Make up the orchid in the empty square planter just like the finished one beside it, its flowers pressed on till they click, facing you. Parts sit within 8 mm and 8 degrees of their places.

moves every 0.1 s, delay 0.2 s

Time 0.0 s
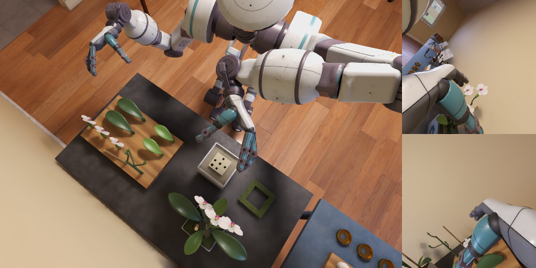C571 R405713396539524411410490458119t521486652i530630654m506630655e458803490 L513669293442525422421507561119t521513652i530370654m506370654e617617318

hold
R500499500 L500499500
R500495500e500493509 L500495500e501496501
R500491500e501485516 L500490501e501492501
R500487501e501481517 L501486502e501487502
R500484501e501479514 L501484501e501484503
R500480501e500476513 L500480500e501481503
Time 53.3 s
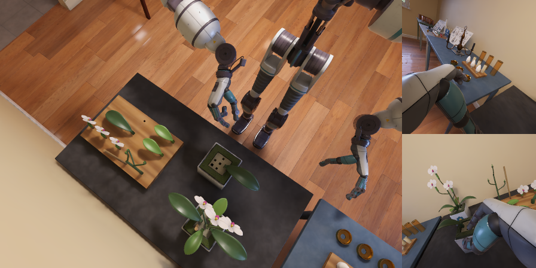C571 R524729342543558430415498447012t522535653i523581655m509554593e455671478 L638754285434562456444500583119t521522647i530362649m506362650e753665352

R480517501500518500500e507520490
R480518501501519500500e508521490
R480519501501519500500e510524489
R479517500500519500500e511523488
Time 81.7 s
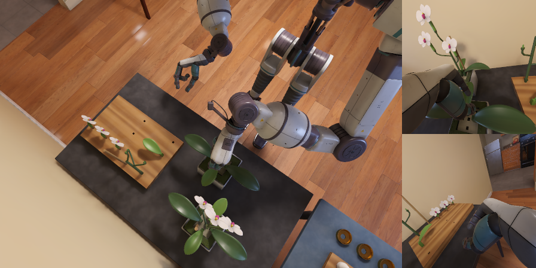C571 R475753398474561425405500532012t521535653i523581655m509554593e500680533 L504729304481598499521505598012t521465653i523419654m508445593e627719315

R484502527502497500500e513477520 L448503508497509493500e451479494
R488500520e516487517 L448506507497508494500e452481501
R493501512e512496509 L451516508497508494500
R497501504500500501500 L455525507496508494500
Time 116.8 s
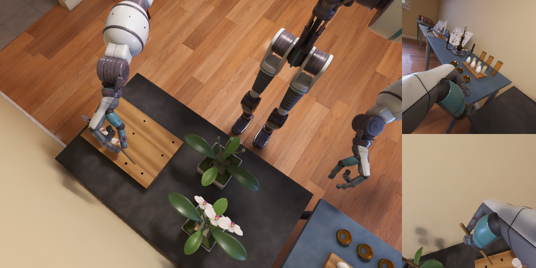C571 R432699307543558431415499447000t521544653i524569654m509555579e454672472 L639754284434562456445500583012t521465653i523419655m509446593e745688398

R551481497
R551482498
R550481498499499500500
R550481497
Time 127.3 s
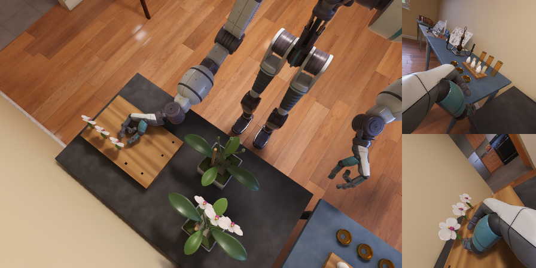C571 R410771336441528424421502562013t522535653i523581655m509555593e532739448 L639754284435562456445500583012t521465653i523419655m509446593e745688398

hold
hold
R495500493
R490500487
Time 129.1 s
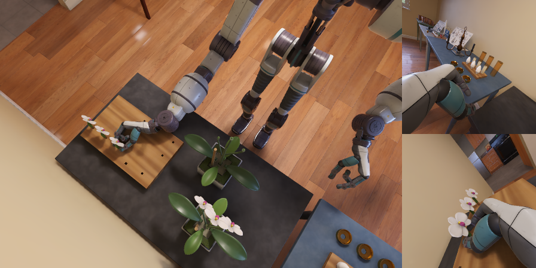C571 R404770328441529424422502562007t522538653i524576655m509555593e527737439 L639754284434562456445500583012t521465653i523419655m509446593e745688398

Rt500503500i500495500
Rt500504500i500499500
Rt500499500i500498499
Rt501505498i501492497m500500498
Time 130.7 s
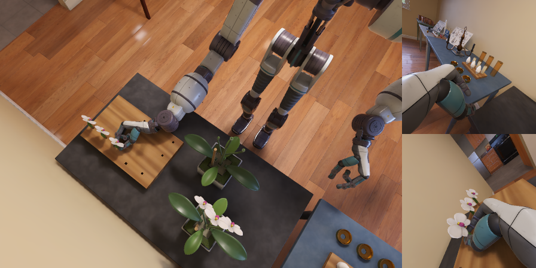C571 R404769328441529424422502562000t521543652i525570655m509554580e527737439 L639754284434562456445500583012t521465653i523419655m509446593e745688398

hold
hold
R500500500
hold
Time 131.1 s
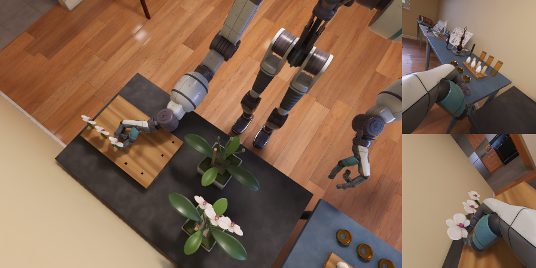C571 R404766328441529424422502562000t521543652i525570654m509555579e527737439 L639754284435562456445500583012t521465653i523419655m509446593e745688398

R501495500
R501486500
R504477500
R510470500e503501508
R516464499e506502509
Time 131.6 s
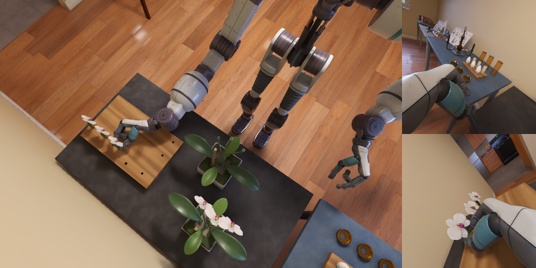C571 R404762327441528424422502562000t521543652i525570654m509555579e528737440 L639754284434562456445500583012t521465653i523419655m509446593e745688398

R521458499e509503508
R524456498e507503508
R525454498499500500500e494499514
R525454498e491497512
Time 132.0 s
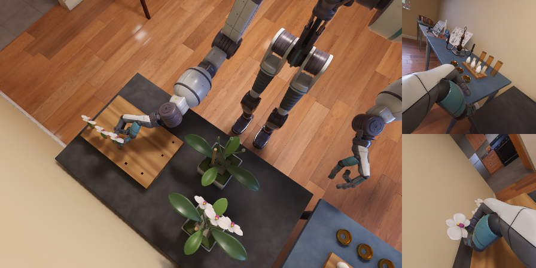C571 R412746327441529425422502562000t521543652i525570654m509555579e531738444 L639754284434562456445500583012t521465653i523419655m509446593e745688398

R525454498e498499505
R527455498500500500500t503514496e505501498
R528456497e507502494
R531457496499500500500e500500496
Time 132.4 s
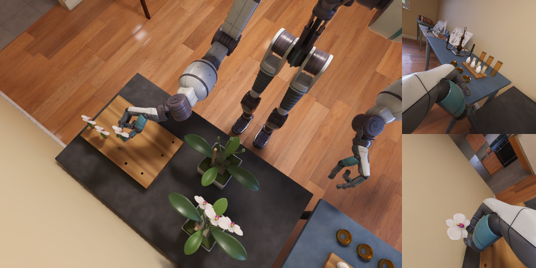C571 R423726326441528425422503562000t521543652i525570654m509555579e530738447 L639754284435562456445500583012t521465653i523419655m509446593e745688398

R535462497e492498500
R539466497e498500498
R543472496e507502494
R548480496500501500500e501500498
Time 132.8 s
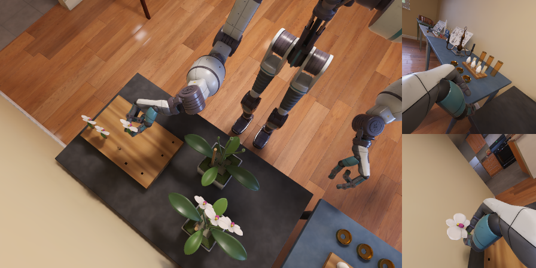C571 R438708325441528425422503563000t521543652i525569654m509555579e530738446 L639754284434562456445500583012t521465653i523419655m509446593e745688398

R551487495e504500499
R551493495e504500499
R552499495499500499500e504501500
R552500495t504515495i502486495e498500499
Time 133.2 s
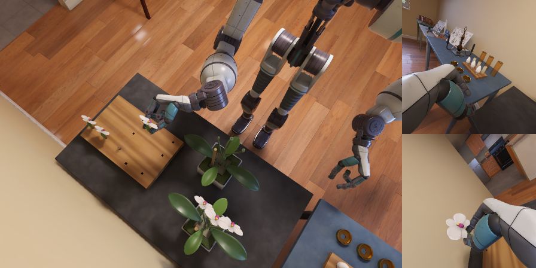C571 R459700324440528425423504563000t521543652i525569654m509555579e532739445 L639754284434561456445500583012t521465653i523419655m509446593e745688398

R552500495e499500496
R552501495e512503493
R553501495e525505490
R553500495500500500500e529505489
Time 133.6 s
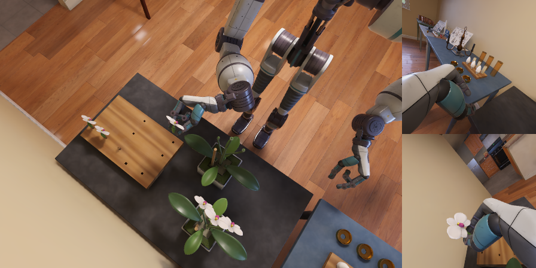C571 R481700322440528425423505564000t522543652i524570654m509555579e534739444 L639754284435562456445500583012t521465653i523419655m509446593e745688398

R552500495e530504489
R548502495e528503491
R541504496500500500500e525502493
R530508497e518501497
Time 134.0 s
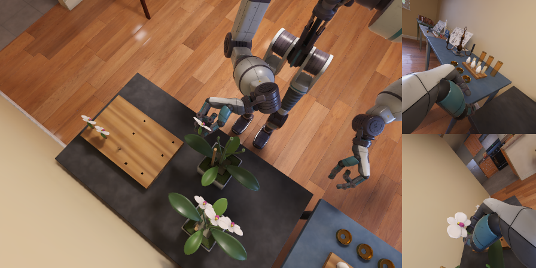C571 R504700321440528425423505564000t522543652i524570654m509555579e547741440 L639754284435562456445500583012t521465653i523419655m509446593e745688398

R516514497e509501503
R505514498499500500500e503501505
Re501500503
R500502500
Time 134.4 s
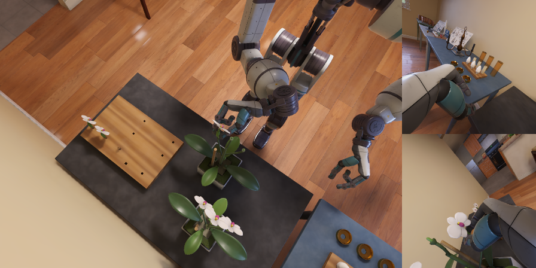C571 R515705320440528425423505564000t522543652i524570655m509555579e552742440 L639754284435562456445500583012t521465653i523419655m509446593e745688398

hold
Rt501515496
hold
hold
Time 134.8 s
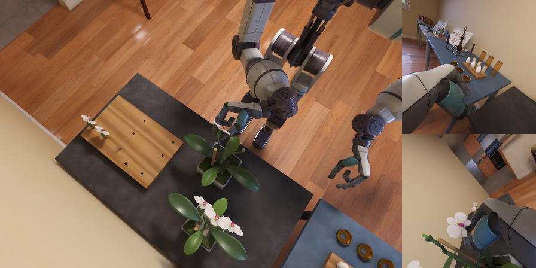C571 R515706320440528425423505564000t522543652i524570655m509555579e552742440 L639754284435562456445500583012t521465653i523419655m509446593e745688398

R500500500501498500500
R500501501501497501500
R500502501501496502500
R500502501501496501500
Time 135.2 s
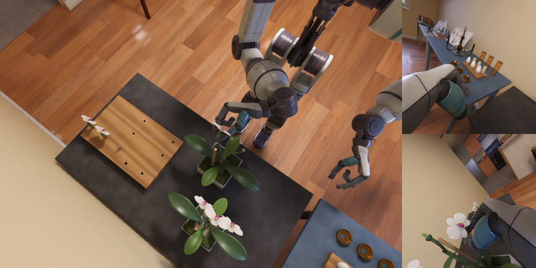C571 R515706320441528424422504563000t521543653i524570655m509555579e551742442 L639754284434562456445500583012t521465653i523419655m509446593e745688398

R500502501501495501500
R500502501501496501500
R499503500500498501500
R499504500500499501500
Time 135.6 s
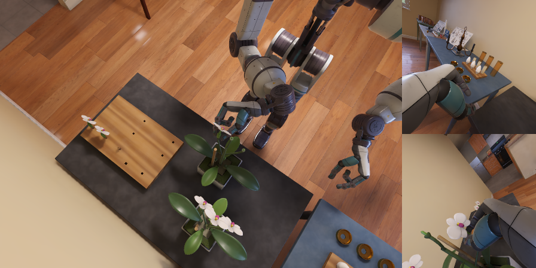C571 R515707320445528421418502557000t521543653i524570655m509555579e548742446 L639754284434562456445500583012t521465653i523419655m509446593e745688398

R500505500
R500505500
R500505500
R500505500
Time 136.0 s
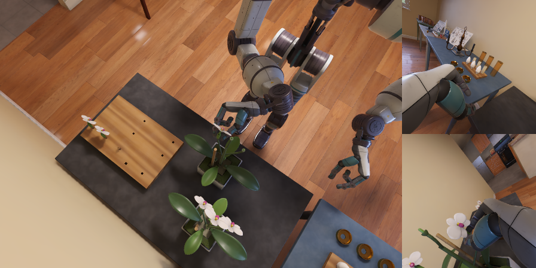C571 R515708320446528421417501556000t521543653i524570655m509555579e547741447 L639754284434562456445500583012t521465653i523419655m509446593e745688398

R500505500e497500502
R500505500e496500502
hold
R500502500
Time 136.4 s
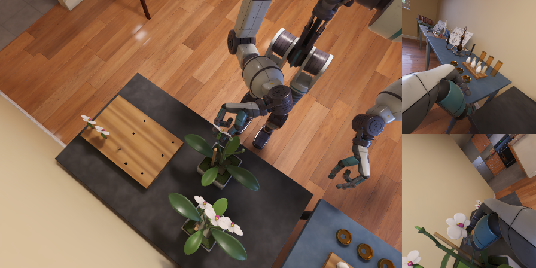C571 R515711320446528421417501556000t522543653i524570655m509555579e546741448 L639754284434562456445500583012t521465653i523419655m509446593e745688398

R500500500
hold
R500500499
hold
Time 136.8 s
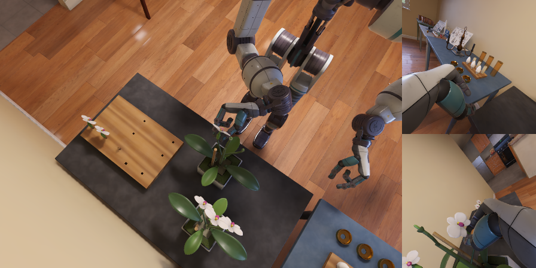C571 R515711320446528421417501556000t522543653i524570655m509555579e546741448 L639754284435562456445500583012t521465653i523419655m509446593e745688398

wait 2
Rt501511497i502490497
Rt500503499i500497499
Rt500499500i500500499
Ri500501500
Rt500499500
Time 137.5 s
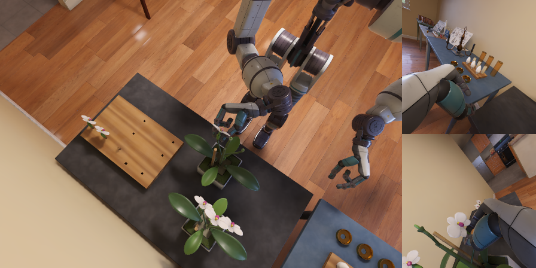C571 R515711320446528421417501556001t522542653i524571655m509555579e546741448 L639754284434562456445500583012t521465653i523419655m509446593e745688398

Ri500501500
Rt500497500i499503500
Rt500492500i499509500m500498504
Rt500493500i499508500m500497505
Rt499497500m500499508
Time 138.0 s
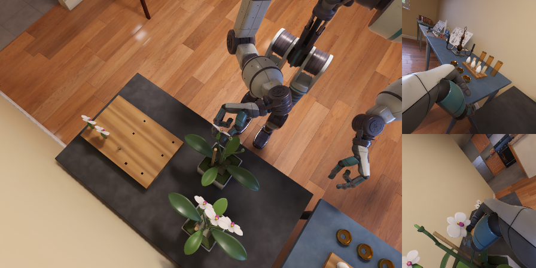C571 R515711320446528421417501556007t522538653i524576655m509555580e546741448 L639754284434562456445500583012t521465653i523419655m509446593e745688398

hold
Rm500500504
Rm500500503
Rm500500503
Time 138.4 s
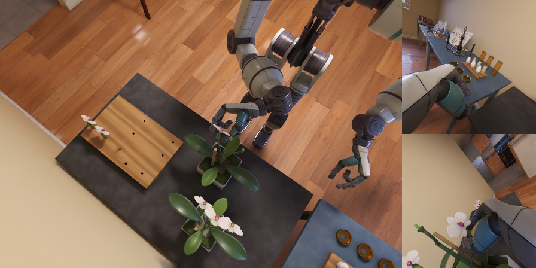C571 R515711320446528421417501556012t521535653i523581655m509553588e546741448 L639754284434562456445500583012t521465653i523419655m509446593e745688398

Rm500500503
Rm500501502
R502500502m499501502
R508500510
R514499519
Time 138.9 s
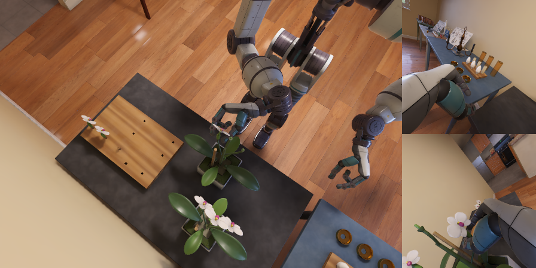C571 R515711320446528421417501556012t521535653i523581655m509554592e546741448 L639754284434562456445500583012t521465653i523419655m509446593e745688398

R519494525498498501500e504499524
R519486524496496503500e498498525
R511471513494494505500e489498513
R502459498493492505500e481498499
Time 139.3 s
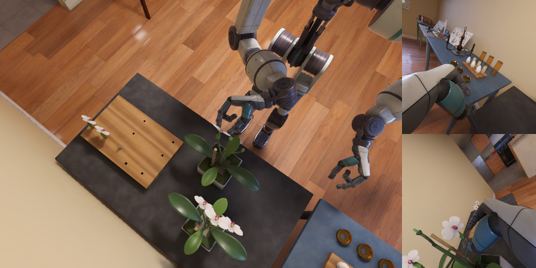C571 R523708329448525418416501554012t521535653i523581655m508554592e548741457 L639754284434562456445500583012t521465653i523419655m509446593e745688398

R497455488492491506500e476497489
R497460481491491506500e475496485
R497479474492492505500e478497484
R495494469493494504500e482497484
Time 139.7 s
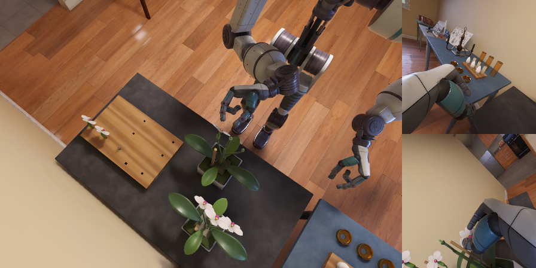C571 R523690325457512410410500543012t521535653i523581655m508554592e539740454 L639754284435562456445500583012t521465653i523419655m509446593e745688398

R493503472496496502500e488498486
R493504479498498501500e492499488
R496507489
R499507497
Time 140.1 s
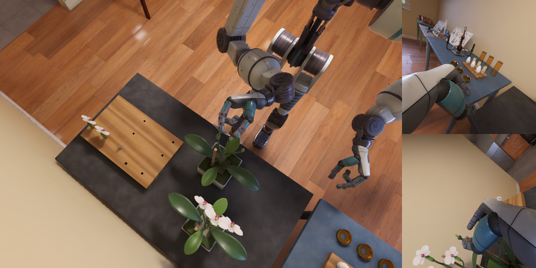C571 R521689314463504407407499537012t521535653i523581655m508554592e534739447 L639754284435562456445500583012t521465653i523419655m509446593e745688398

R500506501
R500507501
R500506500
R500507499
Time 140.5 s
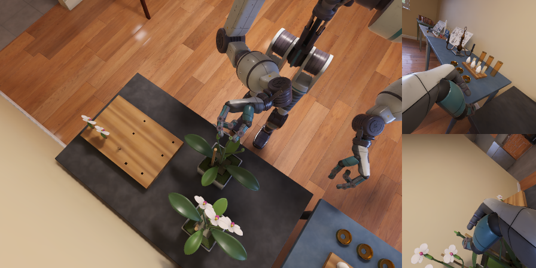C571 R521691313463504407407498537012t521535653i524581655m508554592e534739448 L639754284434562456445500583012t521465653i523419655m509446593e745688398

R500508499
R500509499i498500500
hold
R500506499i497499500
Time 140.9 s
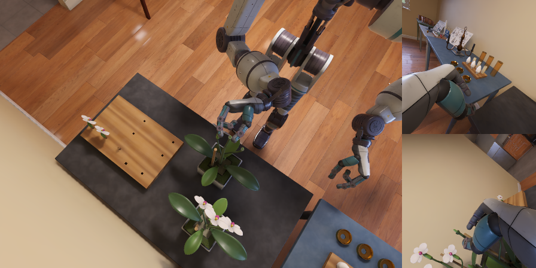C571 R521692313463504407407497537013t521535653i525582655m508554593e534739449 L639754285434562456445500583012t521465653i523419655m509446593e745688398

R500501499
R501495498
R501492499i497499499
R500492500e498499496
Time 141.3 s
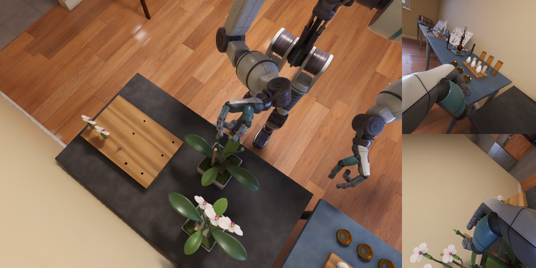C571 R521691313463505407407497537013t521535653i523582655m508554593e534739448 L639754285435562456445500583012t521465653i523419655m509446593e745688398

R500494500i499500499
Ri499500500
Ri500501500
hold
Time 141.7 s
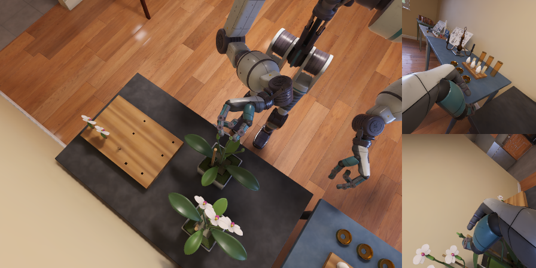C571 R521689313463504407407499537012t521535653i523581655m508554593e534739447 L639754284434562456445500583012t521465653i523419655m509446593e745688398

R501500503
R505499512
R506498523
R501498531e496498528
R490498532501501500500e488495531
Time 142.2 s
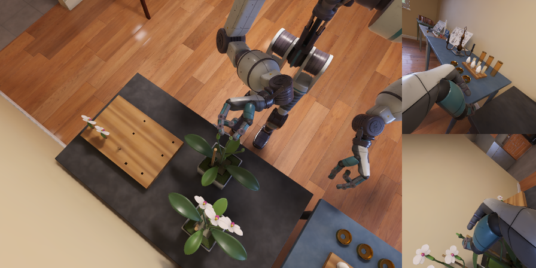C571 R522688316463504407407499537012t521535653i523581655m508554593e535739451 L639754284434562456445500583012t521465653i523419655m509446593e745688398

R470499526501502499500e479492528
R455499517501502499500e471489524
R449501514502502499500e468487522
R449500514502502499500e469486522
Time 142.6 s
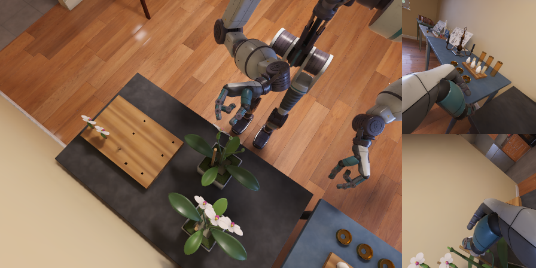C571 R514687329462505408408499538012t521535653i523581655m508554593e526736463 L639754285434561456445500583012t521465653i523419655m509446593e745688398

R450500515502502499500e471485522
R450500515501503499500e471484521
R450500514501503499500e472482520
R449500514502503499500e473481520
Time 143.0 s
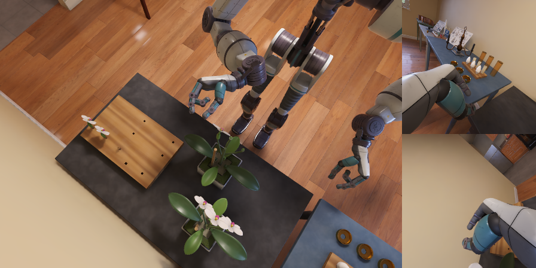C571 R489687335459508409409500541012t521535653i523581655m508554593e512729473 L639754284434562456445500583012t521465653i523419655m509446593e745688398

R449500514502503499500e474480520
R450501514502503499500e476480519
R450499514502503499500e477479518
R450500515503503499500e483482517
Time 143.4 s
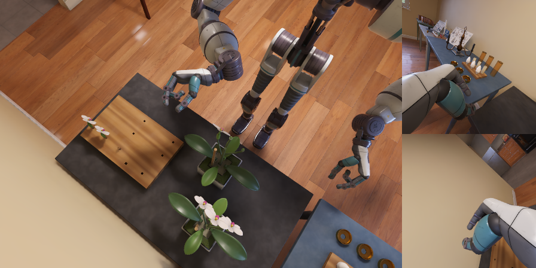C571 R469687340457511411410500544013t521535653i523581655m508554593e501720482 L639754284434562456445500583012t521465653i523419655m509446593e745688398

R450500515502503499500e497492514
R450503514502503498500e503497511
R450507514502503499500e509502507
R451512514502503499500
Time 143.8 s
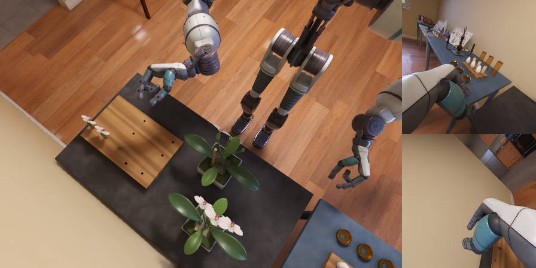C571 R447687347454514412412500547013t521535653i523581655m508554593e497715489 L639754284434562456445500583012t521465653i523419655m509446593e745688398

R454521514502503498500e510505504
R456524513502504499500e514509500
R461533511502504499500e515511498
R465537509502503499500e521516492
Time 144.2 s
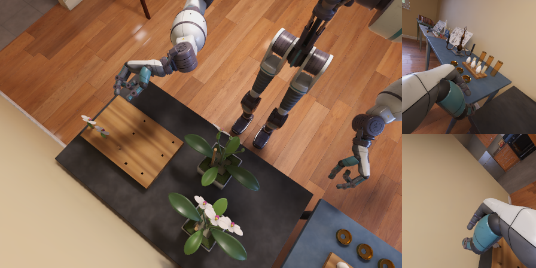C571 R426693353451517415413501550013t521535653i523581655m508554593e500716491 L639754284434562456445500583012t521465653i523419655m509446593e745688398

R470544508502503498500
R473544508501503499500e525520486
R475547507502503499500e526521483
R477549506502503499500e519515484
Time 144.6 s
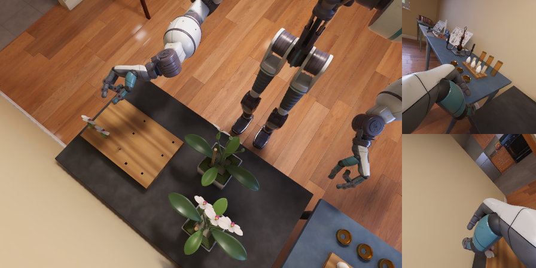C571 R409711357448520417416501554013t521535653i523581655m508554593e509722488 L639754284434562456445500583012t521465653i523419655m509446593e745688398

R477546506501503499500e520516479
R477548506502503498500e522517475
R478550506502503498500e518515475
R477546505501503499500e519515469
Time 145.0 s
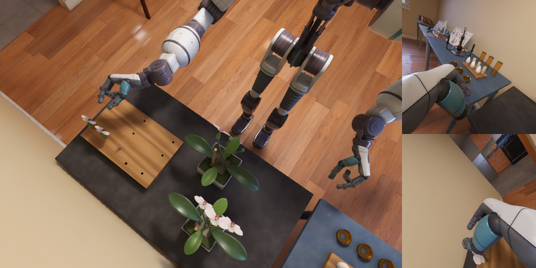C571 R400729360445523419417501556013t521535653i523581655m508554593e517729480 L639754284435562456445500583012t521465653i523419655m509446593e745688398

R477549506502503499500e518515467
R477547506502502499500e518514461
R477547506502502498500e519514455
R479544504501503498500e514510453
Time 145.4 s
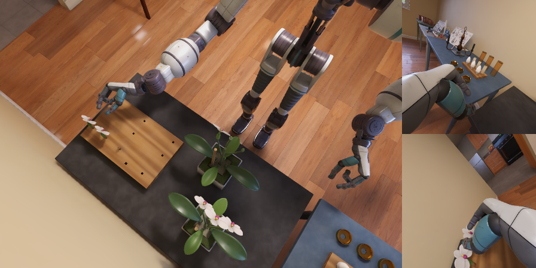C571 R389749363443525422419501559013t521535653i523581655m508554593e524735466 L639754284435562456445500583012t521465653i523419655m509446593e745688398

R481540500e504505460
R481528496501502500500e495500466
R484518491
R488507488
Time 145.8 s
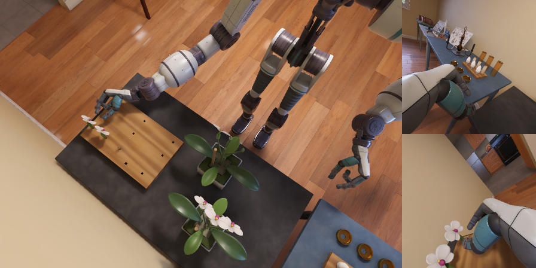C571 R379767365442527423421502561013t521535653i523581655m508554593e526737450 L639754284434562456445500583012t521465653i523419655m509446593e745688398

R494502491
hold
hold
hold
